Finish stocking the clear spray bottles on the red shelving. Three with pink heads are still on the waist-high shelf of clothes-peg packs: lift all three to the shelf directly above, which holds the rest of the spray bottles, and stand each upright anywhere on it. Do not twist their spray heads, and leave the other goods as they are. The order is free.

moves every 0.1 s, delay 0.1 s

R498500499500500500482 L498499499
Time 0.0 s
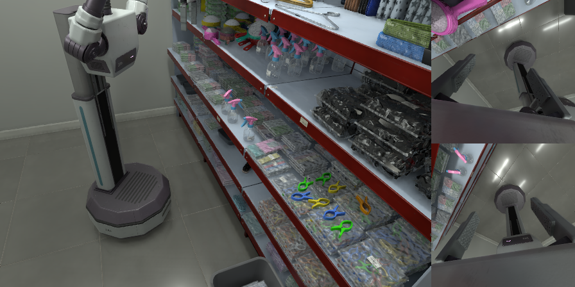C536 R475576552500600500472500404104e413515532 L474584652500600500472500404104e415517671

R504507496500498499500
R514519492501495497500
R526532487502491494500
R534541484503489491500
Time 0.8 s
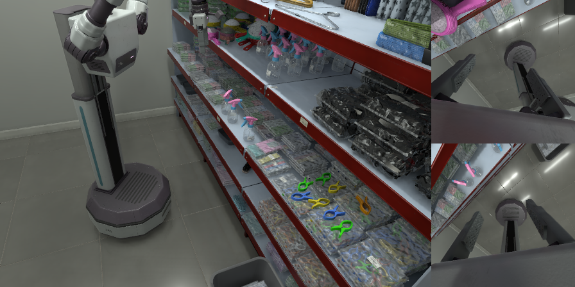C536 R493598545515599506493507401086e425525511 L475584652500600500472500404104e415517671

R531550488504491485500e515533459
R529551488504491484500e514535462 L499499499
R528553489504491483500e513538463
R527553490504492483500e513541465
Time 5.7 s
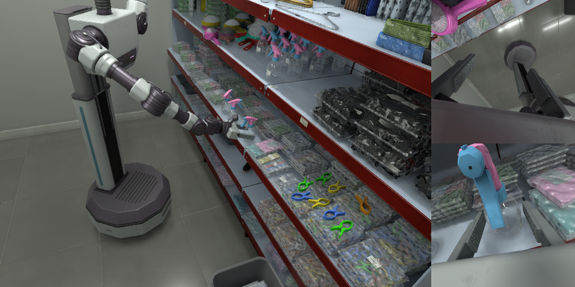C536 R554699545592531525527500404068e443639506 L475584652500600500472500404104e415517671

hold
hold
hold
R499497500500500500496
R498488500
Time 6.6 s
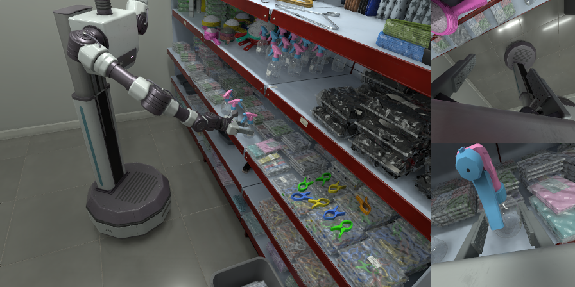C536 R553692545592531525527500404057e444632498 L475584652500600500472500404104e415517671

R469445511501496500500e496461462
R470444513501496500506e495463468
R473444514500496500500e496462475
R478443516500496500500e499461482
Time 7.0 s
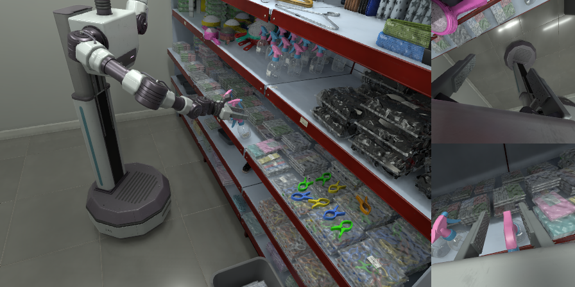C536 R542671548590531529531500405057e443617483 L474584652500600500472500404104e415517672

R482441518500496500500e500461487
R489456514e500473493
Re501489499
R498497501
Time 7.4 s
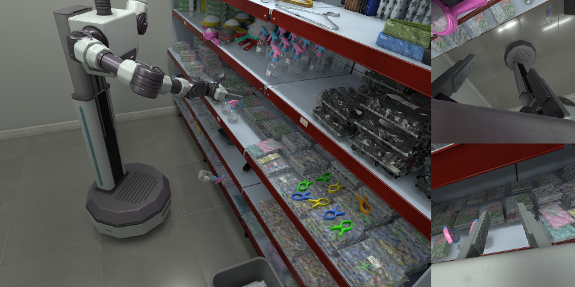C536 R535650555589531533535500406054e443603477 L475584652500600500472500404104e415517671

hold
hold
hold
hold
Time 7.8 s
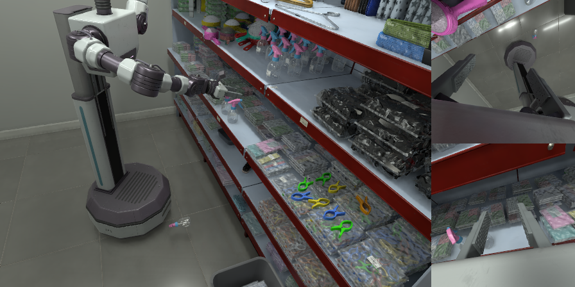C536 R535650555589531534535500406054e443602477 L475584652500600500472500404104e415517672

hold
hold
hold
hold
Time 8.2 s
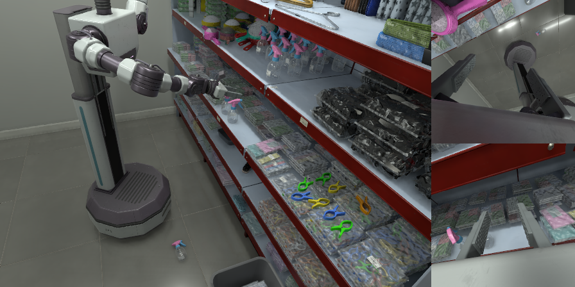C536 R535650555589531534535500406054e443603477 L474584652500600500472500404104e415517672

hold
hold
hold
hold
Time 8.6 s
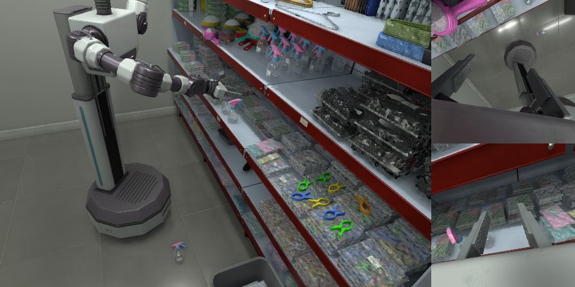C536 R535650555589531534535500406054e443603477 L475584652500600500472500404104e415517672

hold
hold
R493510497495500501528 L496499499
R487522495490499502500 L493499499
